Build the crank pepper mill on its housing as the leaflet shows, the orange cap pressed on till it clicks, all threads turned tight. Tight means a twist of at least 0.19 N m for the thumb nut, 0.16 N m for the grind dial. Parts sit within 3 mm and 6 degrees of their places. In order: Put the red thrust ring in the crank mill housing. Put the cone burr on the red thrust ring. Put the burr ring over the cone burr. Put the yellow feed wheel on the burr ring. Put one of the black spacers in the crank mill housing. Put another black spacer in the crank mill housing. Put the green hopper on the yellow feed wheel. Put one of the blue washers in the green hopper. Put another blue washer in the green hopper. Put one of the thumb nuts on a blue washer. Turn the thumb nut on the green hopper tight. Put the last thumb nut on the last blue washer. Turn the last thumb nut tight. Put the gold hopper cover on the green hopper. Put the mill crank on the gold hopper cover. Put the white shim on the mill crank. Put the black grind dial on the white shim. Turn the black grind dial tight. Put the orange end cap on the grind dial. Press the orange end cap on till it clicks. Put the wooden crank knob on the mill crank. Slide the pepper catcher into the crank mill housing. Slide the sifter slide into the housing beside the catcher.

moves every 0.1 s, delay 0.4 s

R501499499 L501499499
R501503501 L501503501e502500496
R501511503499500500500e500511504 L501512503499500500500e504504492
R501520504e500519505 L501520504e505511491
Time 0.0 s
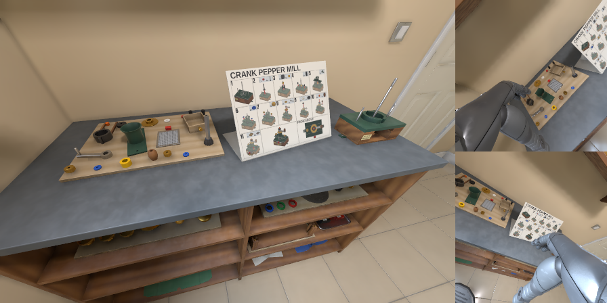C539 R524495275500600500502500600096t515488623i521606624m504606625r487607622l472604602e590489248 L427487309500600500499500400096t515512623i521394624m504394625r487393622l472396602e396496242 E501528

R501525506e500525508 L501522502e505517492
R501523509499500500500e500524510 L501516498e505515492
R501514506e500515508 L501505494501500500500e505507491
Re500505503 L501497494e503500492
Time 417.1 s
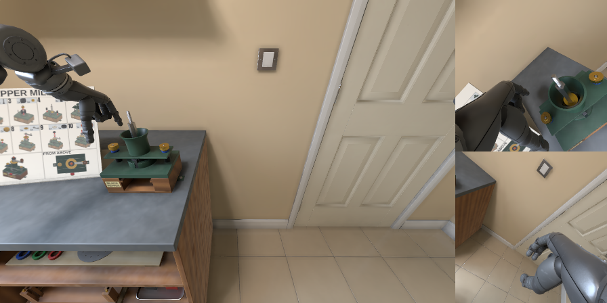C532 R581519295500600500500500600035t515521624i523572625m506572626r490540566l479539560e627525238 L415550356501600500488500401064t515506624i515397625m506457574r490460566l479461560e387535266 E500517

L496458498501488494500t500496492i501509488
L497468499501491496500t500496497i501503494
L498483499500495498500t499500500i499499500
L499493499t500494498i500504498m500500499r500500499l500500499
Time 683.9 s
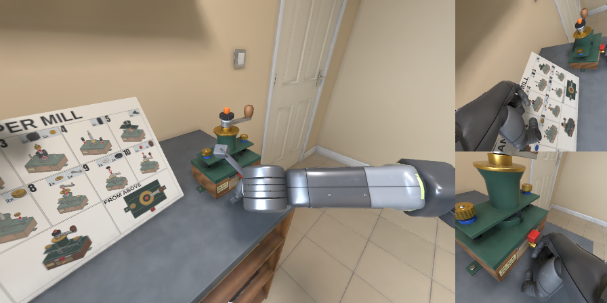C531 R508592336459587528557500582014t517526607i517567608m506544574r490540566l478539560e591545287 L422519294500600500500500400014t517473606i517432608m506456574r490460566l479461559e375525237 E500517

R539463485
R539462487
R537462488
R536462489
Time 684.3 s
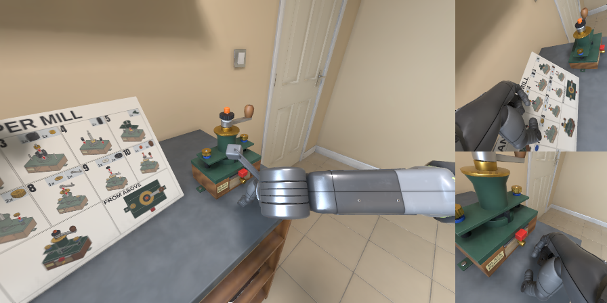C531 R516588331459587529557500582015t517526607i517568608m506544574r490540566l478539560e597544283 L422519293500600500500500400014t517473606i517432608m506456574r490460566l479461559e376525237 E500517

R532467490
R525475492
R514486495
R505494498
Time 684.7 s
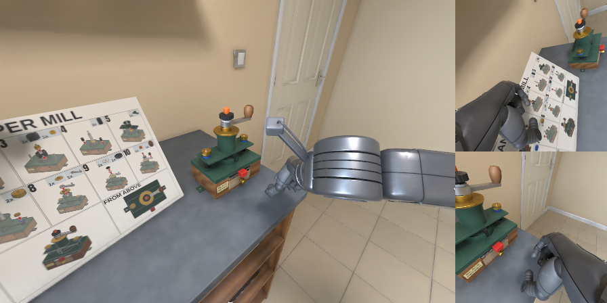C531 R531573326459587528557500582015t517526607i517567608m506544574r490540566l478539560e611539272 L422519294500600500500500400014t517473606i517432608m506456574r490460566l479461559e375525237 E500517

hold
hold
hold
hold
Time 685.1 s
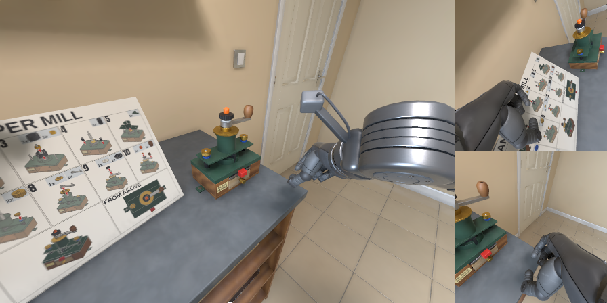C531 R539565323459587528557500582015t517526607i517567608m506544574r490540566l478539560e618538264 L422519294500600500500500400014t517473606i517432608m506456574r490460566l479461559e375525237 E500517

hold
hold
hold
hold
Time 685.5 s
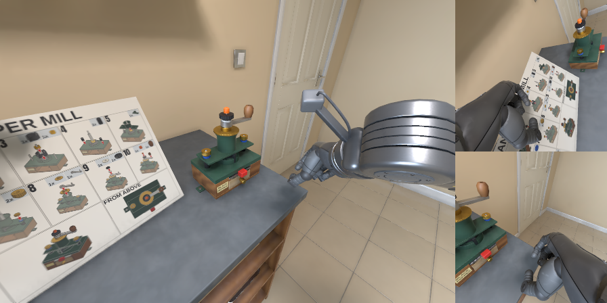C531 R539565323459587528557500582015t517526607i517567608m506544574r490540566l478539560e618538264 L422519294500600500500500400014t517473606i517432608m506456574r490460566l479461559e375525237 E500517

hold
hold
hold
hold
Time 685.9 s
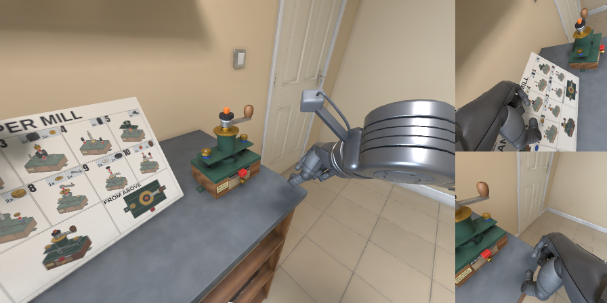C531 R539565323459587528557500582015t517526607i517567608m506544574r490540566l478539560e618538264 L422519294500600500500500400014t517473606i517432608m506456574r490460566l479461559e375525237 E500517

hold
hold
hold
hold
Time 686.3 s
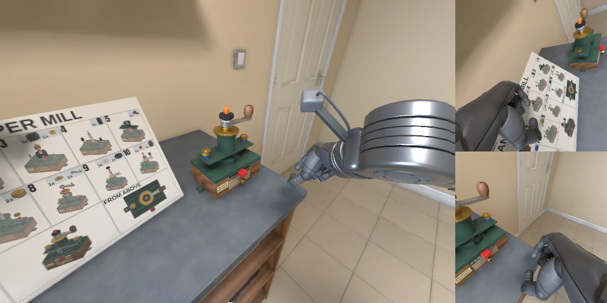C531 R539565323459587528557500582015t517526607i517567608m506544574r490540566l478539560e618538264 L422519294500600500500500400014t517473606i517432608m506456574r490460566l479461559e375525237 E500517

done
